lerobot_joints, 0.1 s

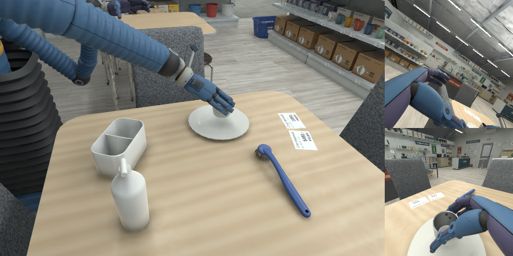R joints -42 133 27 100 -138 50 -16, 907 -478 839, 65 20 -73, 33 -94 3, 70, tips 15 -2 144, 23 81 142, 6 83 142, -11 79 137. L joints 40 14 -19 134 20 -61 90, 674 12 1042, 40 -91 -10, -90 -38 -23, 116, tips 15 27 139, 23 -111 142, 6 -111 142, -11 -111 137. Torso joints 212. Camera 601 -1165 1282, 22 77 -60, 96 -27 1
{"right_j1.pos": -41.9, "right_j2.pos": 133.5, "right_j3.pos": 27.3, "right_j4.pos": 99.7, "right_j5.pos": -137.9, "right_j6.pos": 49.6, "right_j7.pos": -16.3, "right_grip.pos": 60, "right_thumb_x.pos": 14.9, "right_thumb_y.pos": -2.3, "right_thumb_z.pos": 143.9, "right_index_x.pos": 22.9, "right_index_y.pos": 81.2, "right_index_z.pos": 142.3, "right_middle_x.pos": 5.9, "right_middle_y.pos": 83.4, "right_middle_z.pos": 142.3, "right_ring_x.pos": -10.9, "right_ring_y.pos": 78.7, "right_ring_z.pos": 137.2, "left_j1.pos": 40.3, "left_j2.pos": 14.3, "left_j3.pos": -19.1, "left_j4.pos": 134.4, "left_j5.pos": 19.6, "left_j6.pos": -60.7, "left_j7.pos": 90.0, "left_grip.pos": 100, "left_thumb_x.pos": 15.1, "left_thumb_y.pos": 26.8, "left_thumb_z.pos": 138.8, "left_index_x.pos": 23.1, "left_index_y.pos": -110.9, "left_index_z.pos": 142.2, "left_middle_x.pos": 6.0, "left_middle_y.pos": -110.8, "left_middle_z.pos": 142.1, "left_ring_x.pos": -10.6, "left_ring_y.pos": -111.5, "left_ring_z.pos": 137.5, "t1.pos": 212.0}

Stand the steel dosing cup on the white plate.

{"right_j1.pos": -42.3, "right_j2.pos": 133.7, "right_j3.pos": 27.1, "right_j4.pos": 99.6, "right_j5.pos": -137.9, "right_j6.pos": 49.7, "right_j7.pos": -16.3, "right_grip.pos": 47, "right_thumb_x.pos": 14.9, "right_thumb_y.pos": 11.3, "right_thumb_z.pos": 146.3, "right_index_x.pos": 22.1, "right_index_y.pos": 69.0, "right_index_z.pos": 140.1, "right_middle_x.pos": 5.9, "right_middle_y.pos": 76.4, "right_middle_z.pos": 141.0, "right_ring_x.pos": -10.6, "right_ring_y.pos": 74.8, "right_ring_z.pos": 136.6, "left_j1.pos": 40.3, "left_j2.pos": 14.3, "left_j3.pos": -19.1, "left_j4.pos": 134.4, "left_j5.pos": 19.6, "left_j6.pos": -60.7, "left_j7.pos": 90.0, "left_grip.pos": 100, "left_thumb_x.pos": 15.1, "left_thumb_y.pos": 26.8, "left_thumb_z.pos": 138.8, "left_index_x.pos": 23.1, "left_index_y.pos": -110.9, "left_index_z.pos": 142.2, "left_middle_x.pos": 6.0, "left_middle_y.pos": -110.8, "left_middle_z.pos": 142.1, "left_ring_x.pos": -10.6, "left_ring_y.pos": -111.5, "left_ring_z.pos": 137.5, "t1.pos": 212.1}
